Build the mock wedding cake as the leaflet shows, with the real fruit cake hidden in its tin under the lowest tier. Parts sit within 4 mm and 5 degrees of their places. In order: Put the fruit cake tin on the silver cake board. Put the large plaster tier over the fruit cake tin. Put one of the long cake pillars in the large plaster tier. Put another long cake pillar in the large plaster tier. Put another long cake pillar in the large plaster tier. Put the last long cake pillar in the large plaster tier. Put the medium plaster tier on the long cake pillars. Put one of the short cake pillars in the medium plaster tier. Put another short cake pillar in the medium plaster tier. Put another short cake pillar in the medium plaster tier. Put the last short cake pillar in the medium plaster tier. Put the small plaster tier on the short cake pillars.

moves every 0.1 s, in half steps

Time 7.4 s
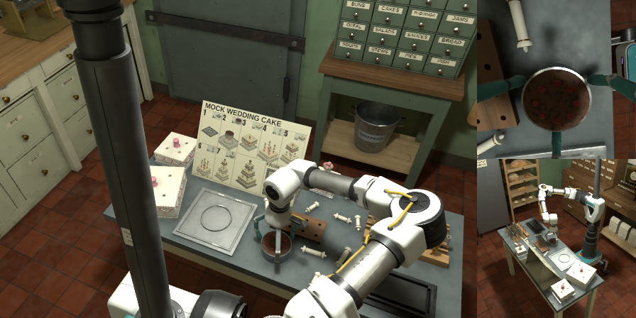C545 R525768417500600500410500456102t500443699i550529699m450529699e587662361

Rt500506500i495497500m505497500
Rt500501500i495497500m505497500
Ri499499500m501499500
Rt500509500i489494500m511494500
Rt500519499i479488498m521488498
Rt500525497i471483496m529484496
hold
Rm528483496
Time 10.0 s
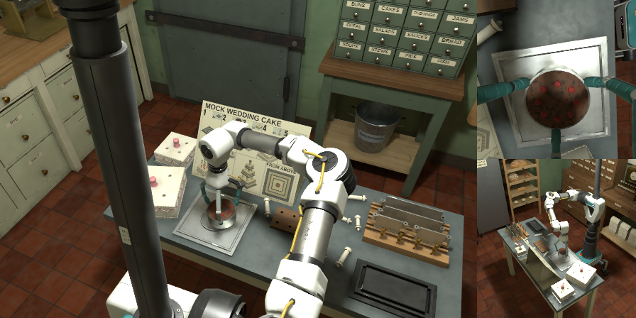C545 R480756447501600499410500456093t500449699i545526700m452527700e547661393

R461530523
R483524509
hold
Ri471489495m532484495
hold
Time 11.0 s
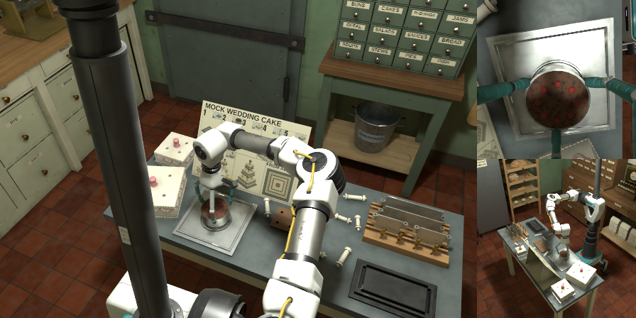C545 R476759449500600501410500456093t500450699i545527700m452527700e544663395

Ri470489495m532485495
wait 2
R498498498
R498502498498500500500
R498506500t499518498m533486495
R498510500
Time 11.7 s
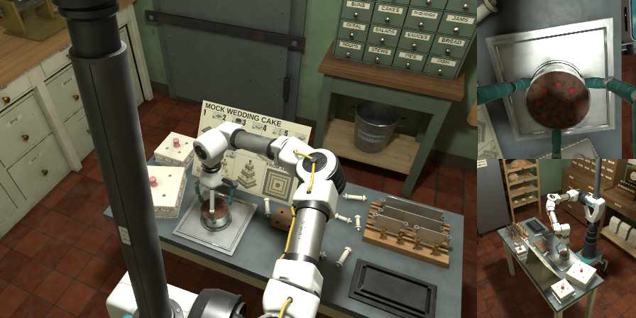C545 R476760449499600500410500456093t500450699i545528700m451528699e544663395

R496510499
R498510498
R498510498t499517498
R498510498
R498508498
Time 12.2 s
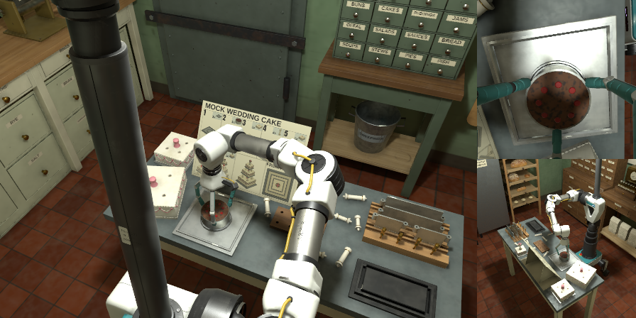C545 R476763449499600500410499456093t500451699i545528699m452529699e543665395

hold
Rt499516498i469489495m533485495
hold
R498496498
hold
Rt499515499m533486495
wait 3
R498496498t499512499i476492497m527489497
Rt500505500i491497500m510496500
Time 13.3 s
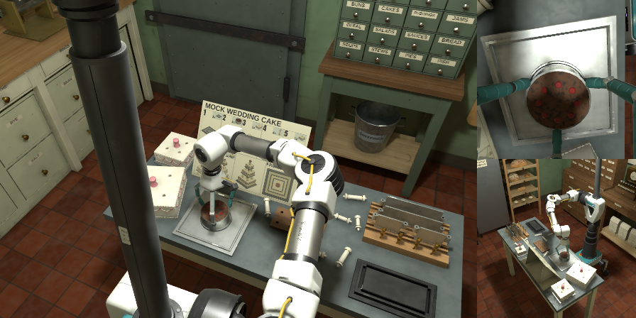C545 R476763449500600500410500456093t500451699i545528699m452529700e543665395

R498486498t500499500i501500500m499500500
R498476498t500499500i501501500m499500500
R498460498t500498500i501501500m499501500
R498454498t500498500i501501500m499501500
R498464498t500494500i504502500m496502500
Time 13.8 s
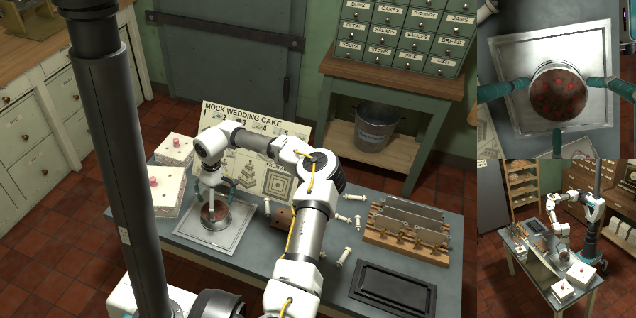C545 R476757449499600500410499456099t500448699i547530700m449530700e544663395

Rt500489500i508503500m492504500
Ri506502500m495502500
Rm498500500
Rm502498500
hold
R495488497t500507501i496497500m504498500
R491472493t500513501i491494500m508496500
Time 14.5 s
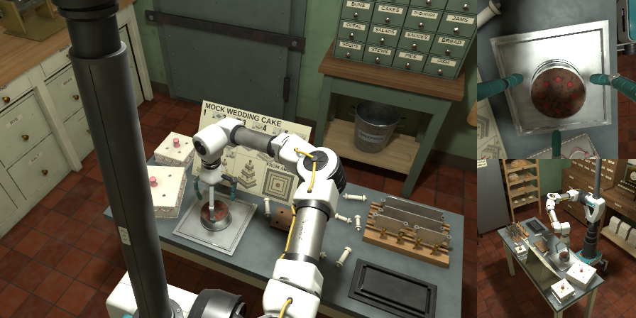C545 R476755449499600500410499456111t500439699i553532700m446531700e544662394

R476450478500500498500t500513500i490493500m510494500
R456434457t500511500i490494500m510494500
R434426436t500512500i490494500m510494500
R417424421t500512500i490494500m510494500
R412426414t500512500i490494500m510494500
